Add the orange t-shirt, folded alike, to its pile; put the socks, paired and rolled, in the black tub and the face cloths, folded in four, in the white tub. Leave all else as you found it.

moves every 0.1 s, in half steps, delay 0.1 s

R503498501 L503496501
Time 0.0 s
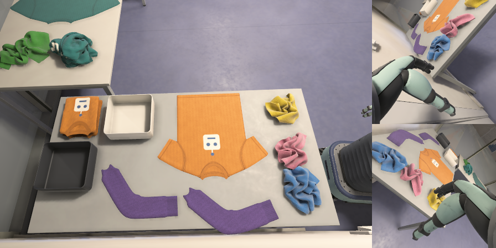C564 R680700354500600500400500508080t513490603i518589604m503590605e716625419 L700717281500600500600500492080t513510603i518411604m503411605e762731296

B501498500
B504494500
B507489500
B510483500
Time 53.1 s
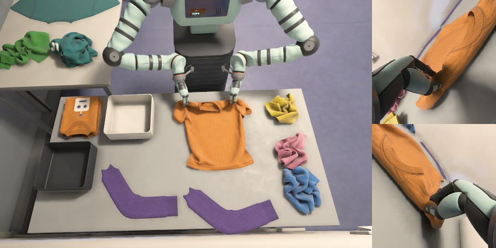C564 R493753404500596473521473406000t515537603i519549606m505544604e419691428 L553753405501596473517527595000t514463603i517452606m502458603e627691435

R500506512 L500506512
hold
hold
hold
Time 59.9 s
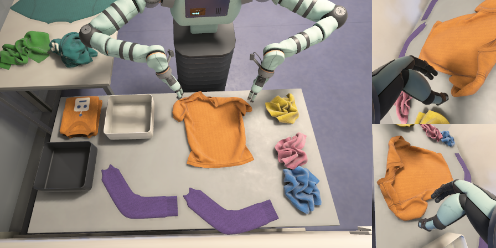C564 R483721399493598518569518430051t512507604i518571605m503571605e401671436 L573728397503599513545487588043t512488604i518433605m503432605e646668449

R494532501492466493500 L512538500490522503500t500498500i500502500m500502500
R494532501494466494500 L509538499490522503500t500495500i500503500m500502500
R494532501494466494500i500499500e499528514 L509538499490522503500t501490498i500507499m500505499
R495534503494464494500m500499500 L505538501490522503500t500498500i500501500m500501500
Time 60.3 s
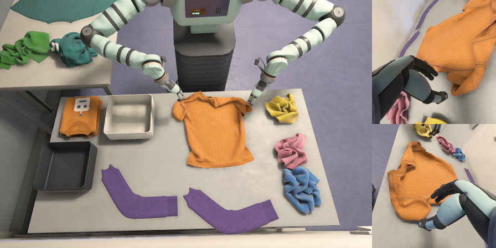C564 R482728399494599511584511448050t512508604i518571605m503571605e400675439 L575736396503600506558493581038t513485604i518435605m504434605e647671452

R495534503492464493500 L504538502490520503500t500503500
R497532502492466493500 L501538502495512503500
R497532502494466494500t500501500 L499538503
R497534502494464494500 L499540503
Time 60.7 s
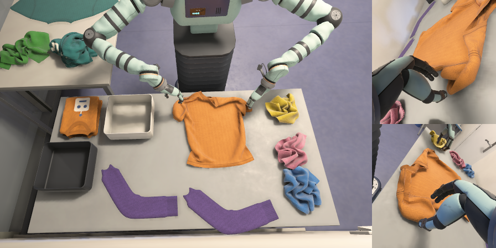C564 R481736399497600505596505471050t512508604i518570605m503571605e400680442 L576745396500600500569500573035t513484604i518437605m504436605e647675454

R498534501493466495500 L498540501
R499536503495480496500 L501536502
R499536503 L501528502
R499536503 L499520503
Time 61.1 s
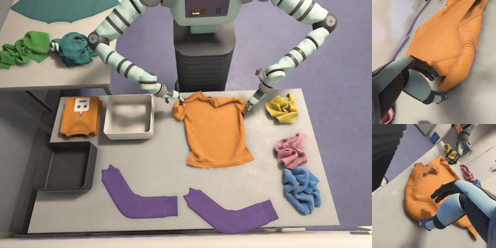C564 R480745399501600501600500493049t512508604i518570605m503570605e402687443 L576755396500600500569500573037t513485604i518436605m504436605e645682454

R499538503 L499516503
R501534502 L498510501
R499528503 L500508500
R499522503
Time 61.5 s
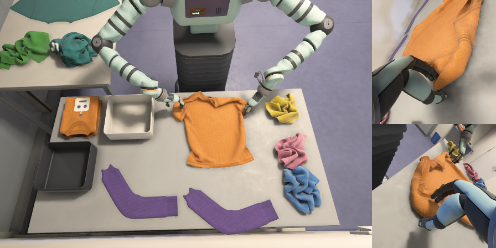C564 R480753399500600501600500493049t512508604i518570605m503570605e404691444 L576758396500600500569500573036t513485604i518437605m504436605e644683455

R500516500 Li500498501
R500512500 Li500497501
R500508500
Li500496501
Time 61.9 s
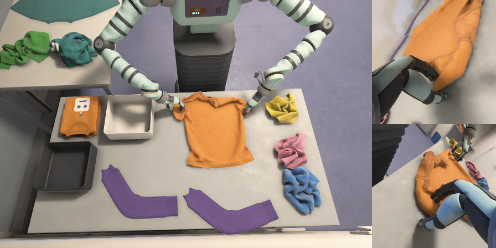C564 R480757399501600501600499493049t512508604i518570605m503570605e405693444 L576758396499600500569501573036t513486604i518438605m504436605e644684455

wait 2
Rt500501500i500499500 Lt500498500i500500501m500501500
Rt501510499i499493500m500497500 Lt501489499i500505500m500504499
Rt500502500i500498500m500498500 Lt500497500i500501501m500501500
Rt500509499i500494500m500496500 Lt501489498i500507499m500504499
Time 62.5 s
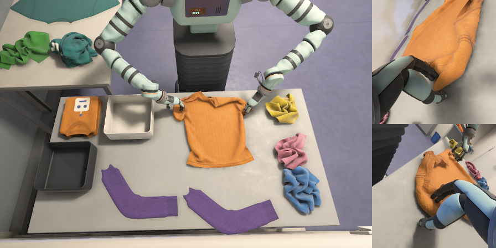C564 R480757399501600500600499493043t513513604i518567605m503569605e405693444 L576758396499600499569501573030t513481604i517439605m504438605e644684454

Rt501517497i500488498m500492499 Lt500501500i500501500m500501500
Rt500501500i500497500m500496501 Lt500496500i500503500
Rt500506499i500495499m500498500 Lt500489498i500508499m500504500
Rt499492502i500505501m500500502 Lt501482494i500512497m500506498
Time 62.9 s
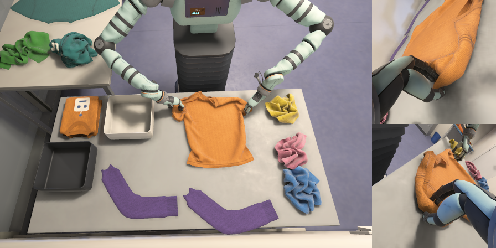C564 R480758399501600500600499493027t513521603i518560605m503563604e405693444 L575758396499600500569501573024t513477604i517441605m504439605e644684454

Rt500496501i500502501m500500501 Lt503474489i500519494m500511497
Rt500504500i500496500m500499501 L502504503t502483493i500513496
Rt501516496i500489498m500496499 Lt500495499i500505500m500504500
Rt502520495i499487497m500494499 Lt500500501i499502501m500500501
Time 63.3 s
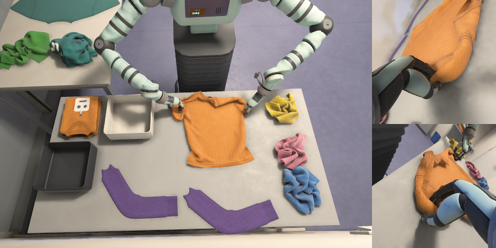C564 R480757399501600500600499493029t513520604i518560605m503563605e405693444 L576758396500600500569500573000t514463600i518451602m503448603e644684455

Rt502518495i499488497m500493499 Lt499501501
Rt501515495i499489497m500493499 Lt499503502i500500501m500499501
Rt501513495i500490497m500493499 Lt499510504i500494502m500499502
Rt502515493i500487495m500493499 Lt499511504i501495503
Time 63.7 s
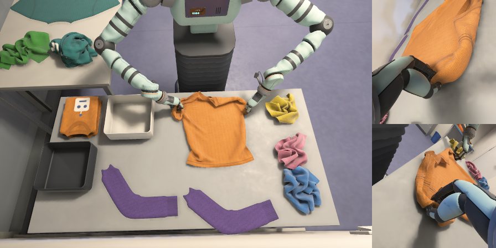C564 R480758399501600500600499493003t514537600i517550603m503555603e405693444 L576758396500600500569500573003t513465602i517452603m503447604e644684454

Rt502518491i500484494m500493499 Lt500506502i500497502m500501501
Rt503520489i499482492m500492498 Lt500497500i500498501m500501500
Rt502518490i499483493 Lt501485495i500505498m500505498
Rt501515493i497485494m501496499 Lt502477491i500510496m500507497
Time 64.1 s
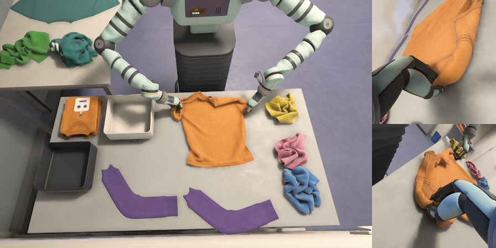C564 R480758399500600500600500493000t515538600i522549604m503549602e405693444 L576758396500600500569500573008t513471604i517452604m503448605e644684454

Rt501515493i494486495m501496500 Lt503479491i500511496m500507497
R501498502t502518491i496483493m501495499 Lt503475486i499515493m500508496
Rt504521488i497480491m500494498 Lt504472484i499517492m501509496
Rt505525485i498478489m500492497 Lt504471482i498519491m501510496
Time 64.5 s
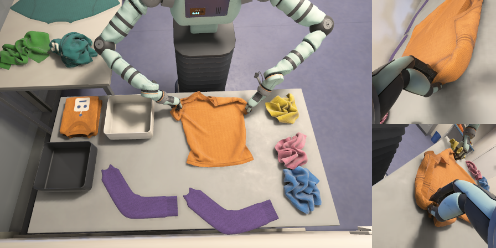C564 R480758399500600500600500493000t511538601i517548605m504548603e405693444 L576758396500600500569500573000t514465603i518453604m503451604e644684454

Rt506526484i499477488m500492496 Lt504470481i498519490
Li500520490m500509496
Rt506526484i497477488m501491496 Lt505469481i499521490m500510495
hold
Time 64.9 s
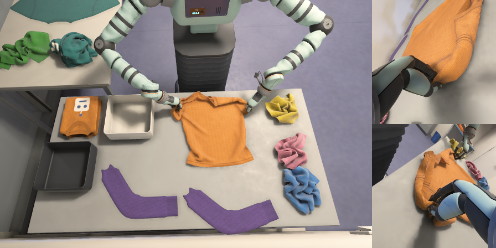C564 R480758399500600501600500493000t512539601i519548605m503548603e405693444 L576758396500600500569500573000t513465603i518453604m503453604e644684454

hold
Lt505468480i499521489
Rt505527484i497476488 Lm501510495
R500494500 L504498502
R498484501t506527483i497476487 L505486501
R498476501t506528482m500490495 L504478500t505468480
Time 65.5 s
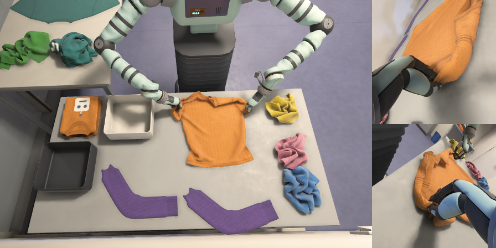C564 R480756399500600501600500493000t512539602i519548605m504548604e405693444 L576757396500600500569500573000t513465603i517453604m503454604e644683455

R497472502i497475486m500489495 L503472501i499522488
R497472502 L503470501
R497474502 L505470501
R496474500 L504472500500506500500
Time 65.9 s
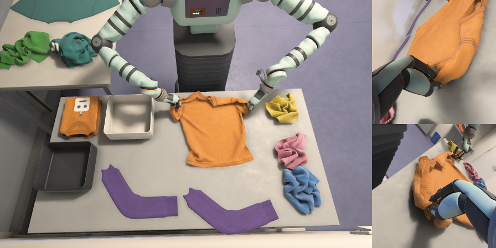C564 R480751399500600500600500493000t512538602i518548605m502547604e403689444 L577751396500600500569500573000t514465603i518453604m503454604e646679455

R495472499 L506472499500512500500
R495472499t506529482 L506472499500514500500
R493472500 L509472499500516500500
R493472500 L509472499500516500500
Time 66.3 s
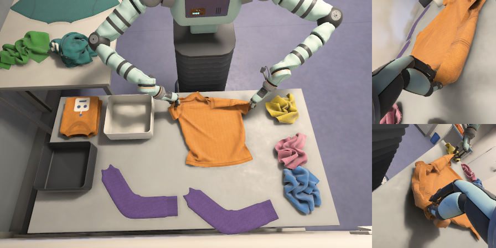C564 R478745398500600500600500493000t512539602i518548605m502547604e401686443 L579746395500600500576500565000t514465603i518453604m503454604e647672453

R492472498 L508470498500514500500
R491472496i497474486 L508470498500514500500
R491472496 L510472497500516500500
R491470496 L510472497500516500500
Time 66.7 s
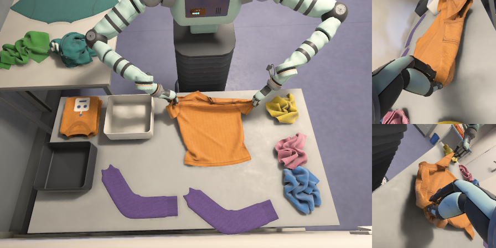C564 R477740397500600501600500493000t512539602i519548606m502547604e400682443 L581740394500600500583500556000t514465603i518453604m503454604e648666453

R489470497 L511470499500514500500
R489472497 L511470499500514500500
R488472495 L510472497500516500500
R492478498 L508478498500512500500
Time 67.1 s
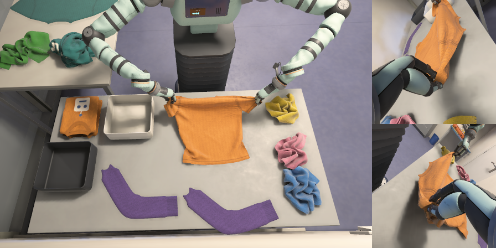C564 R474734396500600501600500493000t512539602i519548606m502547604e398678443 L583734393500600500589500546000t514465603i518453604m503454604e648662453

R496490500
R498496501
hold
hold
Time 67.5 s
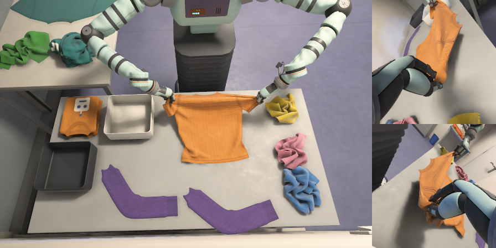C564 R474733395500600501600500493000t512539602i519548606m502547604e398677443 L584733393500600500590500544000t514465603i518453605m503454603e649662453

hold
R499518510 L499518510
R498538517 L501538518
R498544520 L502544520
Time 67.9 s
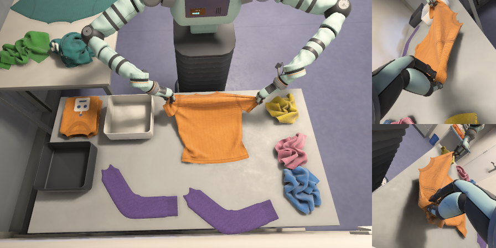C564 R474737397500600501600500493000t512539602i519548606m502547604e398679445 L584737394500600500590500544000t514465603i518453605m503454603e648664454

R498542520 L501542518500500500500
R498540520 L501538518e496518498
R497536518 L500536516e499512498
R497532515 L502532515e498518501
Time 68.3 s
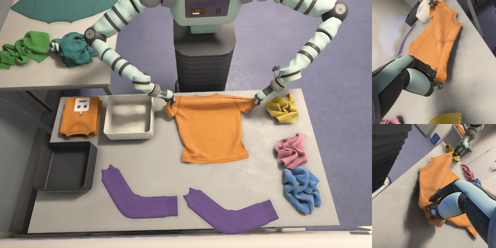C564 R473746401500600501600500493000t512539602i519548606m502547604e398684447 L584747398500600500590500544000t514465603i518452605m503454603e648668454

R498528513t506529481 L502528515e498520504
R497524511 L501524513e497516502
R496522514 L501522511
R497518511 L503518510
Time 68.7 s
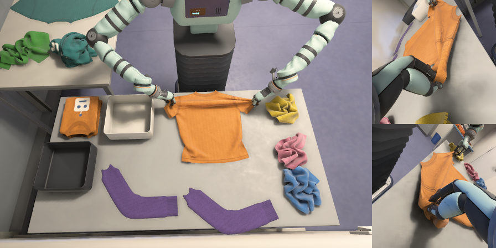C564 R473753403500600501600500493000t512539602i519548606m502547604e399687450 L584753400500600500590500544000t514465603i518452605m503454603e648671455

R497514506 L502512508
R497508506 L501508506
R498504504t506529482 L503504505i498522488
R497500502t504521488i498480490m502492496 L504500502t502476487i498517492m501506497
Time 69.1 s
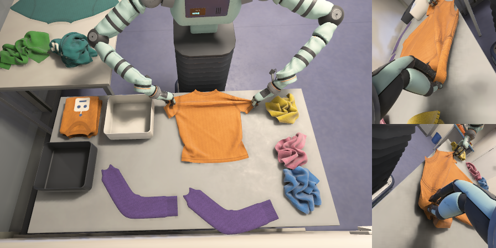C564 R472755404500600501600500493000t512539602i519548606m502547604e399689450 L585756402500600500590500544000t514464603i518452605m503455603e648672455

R497498502t502505498i498492496m501498499 L504498502t500493497i499506498m501500500
R495496503t501488502i499505499m501506501 L504496502t498508501i499496501m500493502
R495496503t501490503i500501500m500502501 L505496501i498497501m500495502
R497496502t501484502i501507500m500507501 L505496501t497514501i498491500m500489501
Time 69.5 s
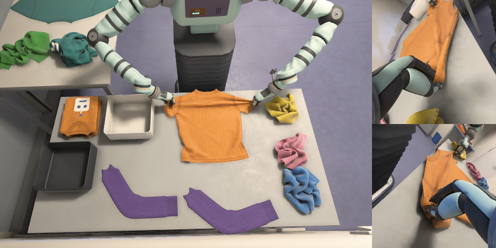C564 R471755404500600501600500493006t512532604i517550605m503551605e398688451 L586756402500600500590500544006t514469604i518450605m503450605e648672456

R498494501t501492501i501503500m500503500 L504494502t499507501i499497500m500497500
R500490500t500492500i500507500m500507500 L503488501t500508501i500493500m500494500
R500482500t500499500i500501500m500501500 L502482499t500502500i501498500m500498500
R499472498t500495500i500506500m500505500 L502472499t500505500i501495500m500495500
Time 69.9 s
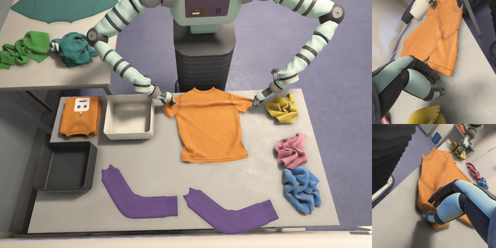C564 R471753404500600501600500493021t513522605i518556605m503556605e398687451 L587754401500600500590500544021t512478605i518443605m504444605e649671456

R501464497t500499500i500502500m500501500 L501464497t500501500i500499500m500498500
R502462496t500494500i500506500m500506500 L501462497t500504500i500496500m500496500
R502462496501502502500t500499500i500501500m500502500 L499462498500498500500t500502500i500498500m500498500
R502462496502514503500t500495500i500504500m500505500 L498462497503488498500t500504500i500497500m500497500
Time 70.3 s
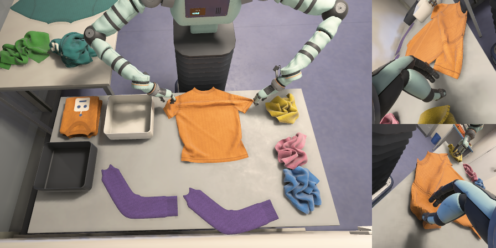C564 R472746403500600501600500492029t513519605i518560605m503560606e397683449 L587746400500600500589500545028t512481604i518440605m503440605e650666457

R504464495505528504500t500499500i500501500m500501500 L497464495505478497500t500502500
R506464494506534506500t500496500i500504500m500503500 L497464495507474496500t500503500i500498500m500498500
R506464494506534506500t500498500i500501500m500501500 L495464496507474496500i500498500m500498500
R505462493506534506500t500497500i500503500m500503500 L493464495507474496500i500498500m500498500
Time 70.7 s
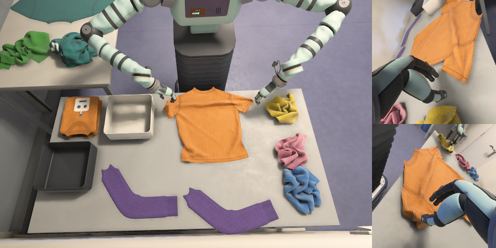C564 R473738402496600505595505470034t512516605i518563605m503563606e396678448 L586739399503600505580495560033t512483604i518438605m503438605e650661457

R505464493506536506500i500501500m500502500 L492462493507474496500t501502500i500498500m500498500
R507464492507536505500t500498500i500502500m500502500 L490462494509472495500
R508462491507534505500t500498500 L487462494509472495500t500502500i500498500m500498500
R508462491506534506500i500502500m500501500 L486462492507474496500
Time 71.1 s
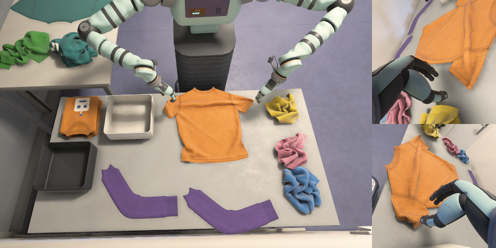C564 R474731399494599512583512446038t512514605i518564605m503565606e396673445 L584731398505599512565488575037t513485604i518436605m503436605e649658454

R510462490506536506500t500498500m500502500 L485462495507474496500t500502500i500498500m500498500
R510462490508536507500 L485462495507474496500m500499500
R510462490507534508500t500498500i500502500 L483462491507474496500t500502500m500499500
R512460489506534506500 L481460490507472496500i500499500m500499500
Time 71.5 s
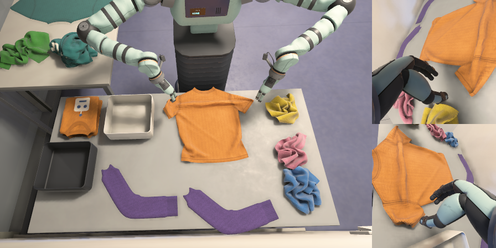C564 R476723397492598519565519427041t512512605i518566605m503567606e398669439 L581723396505598518549482585040t513487604i518434605m503434605e647656450

R514460488506534506500m500501500 L480460493507472496500t500502500i500498500m500498500
R514460488506534506500 L477460492509474495500
R513458486506536506500t501498500i500501500m500502500 L476458491509474495500t500502500i500498500
R513458486507536505500 L476458491507474496500m500499500
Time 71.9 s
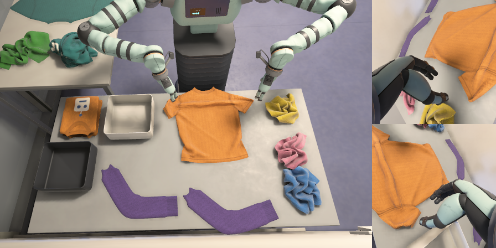C564 R479715394493597524546524415043t512512605i518567605m503567606e402666434 L577716394504597524532476592043t512488604i518433605m503433605e645654445

R513458486507534505500i500502500 L476458491507474496500t500502500i500498500m500498500
R514458485506534506500t500499500 L474458492507474496500i500499500
R517458486506534506500t500499500m500501500 L473458490507474496500t500502500i500498500
R516456484507534508500t500499500 L472456488507474496500
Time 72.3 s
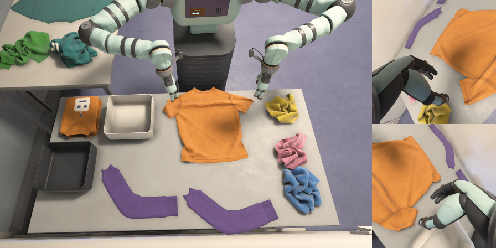C564 R483706390497595531518531407046t513510605i518569605m503569606e409657424 L571706391501595531510469595047t512490604i518431605m503431605e638648436

R514458485506532506500 L473458490507476496500
R509474492502520503500 L484474496505484497500
hold
R499496503
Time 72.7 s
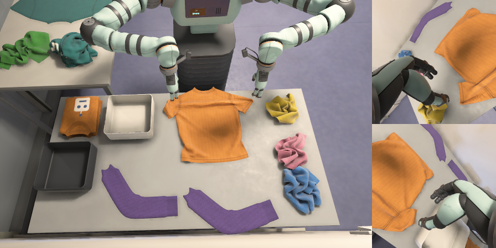C564 R485700388499594534502534406047t513509605i518569605m503569606e414651421 L567701390499594535497465594048t512491604i518430605m503431605e633644431

R499496503500500500500
L499496503
L499498503
R501508502e502504496 L500510500e498504497
R500526500502500499500e500508493 L500526500e500518493
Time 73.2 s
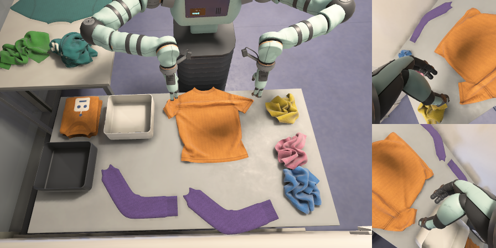C564 R485700388499594534502534406047t513509605i518569605m503569606e414651421 L567700390499594534498466594048t512491604i518430605m503431605e633644431

R500540500e500518488 L500538500e501536490
R500550500e499528487 L500550500e502546487
R500552500e499532487 L500552500e504548486
R498544501500500500500e499534487 L499544503e504546486
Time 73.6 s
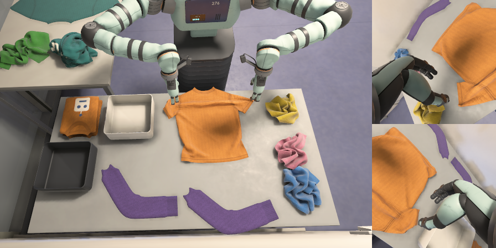C564 R485709388499594535502535406047t513509605i518569605m503569606e413655419 L567710389499594535498465594048t512491604i518430605m503431605e634651429

R499538503e499534487 L499538503500500500500e504544486
R500538504e499534487 L499536503e504544486
R500534504e499530487 L500534504e505542488
R500520504e499524489 L500522504e506534490
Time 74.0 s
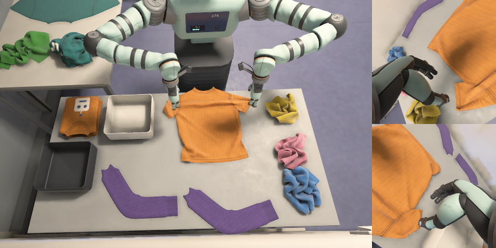C564 R485720387499594535502535406047t513509605i518569605m503569606e413662416 L567720389499594535498465594048t512491604i518430605m503431605e635661427

R500504504498500501500e499510494 Le503518494
Re501500497 L499494503
hold
L499498505
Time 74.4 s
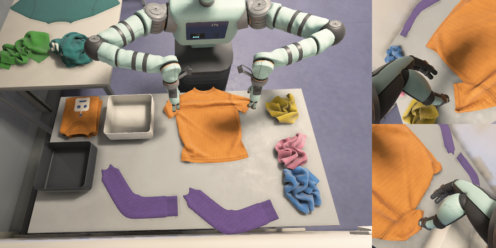C564 R485722388499594534502534406047t513509605i518569605m503569606e412664415 L567723389499594534498466594048t512491604i518430605m503431605e636664426

R498500501 L499500503500500500500
hold
B507500500
B520501499
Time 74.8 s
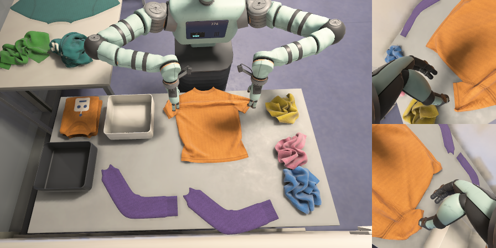C564 R485722388499594535502535406047t513509605i518569605m503569606e412664414 L567723390499594534498466594048t512491604i518430605m503431605e636664425

B532502499
B538502499
B533502499
B520501499
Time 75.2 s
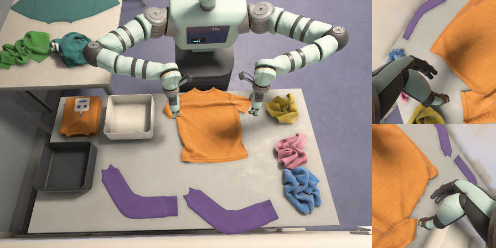C564 R485723373499594535501535406047t513509605i518569605m503569606e414665399 L568724375499594535498465594048t512491604i518430605m503431605e637665410

hold
hold
hold
hold
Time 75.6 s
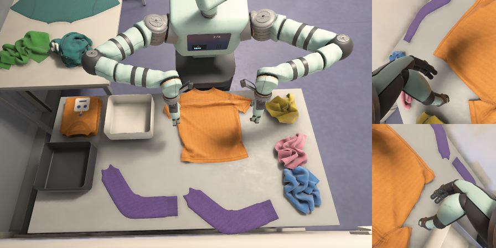C564 R485722371499594534501534406047t513509605i518569605m503569606e413664398 L568722373500594534498466594048t512491604i518430605m503431605e637664409

hold
hold
hold
hold
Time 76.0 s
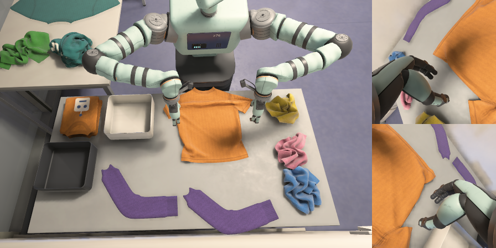C564 R485723370499594535501535406047t513509605i518569605m503569606e413664398 L568723372500594535498465594048t512491604i518430605m503431605e637664408

hold
hold
R502504487496484498500 L498504488497516502500t500499500i500501500
R506510474494470494500t500501500m500499500 L495510475494530506500i499500500
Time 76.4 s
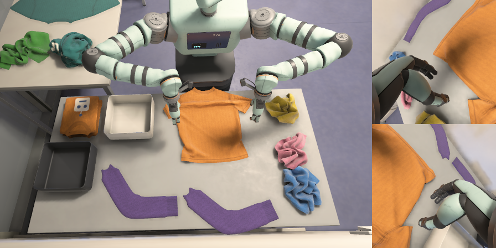C564 R485723371499594534503534406047t513509605i518569605m503569606e413665398 L568723372500594534500466594048t512491604i518430605m503431605e637665408

R506512471493464492500 L495510471492536507500i500501500m500501500
R505510472492464493500i500499500 L496510472491536508500m500501500
R505510472492464493500 L494510473490536506500t501495500i500503500m500502500
R505512472492464493500 L496510472491536505500t500498500i500502500
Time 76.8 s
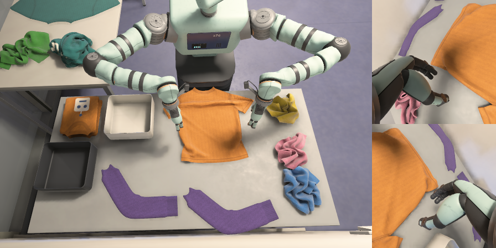C564 R487726364495596528530529409046t513510605i518569605m503569606e411672399 L567726365504596528527472592047t512490604i518431605m503431605e638671409

R505512472492464493500t500505500i500497500m500498500 L496510472492536507500t500495500i500503500m500502500
R505510472492464493500t500502500i500499500 L496512472492536507500t500499500i500501500m500501500
R505510472492464493500t500505500i500497500m500498500 L496512472492536507500t500501500
R505512472492464493500t500501500i500499500 L494510473492534507500t500501500
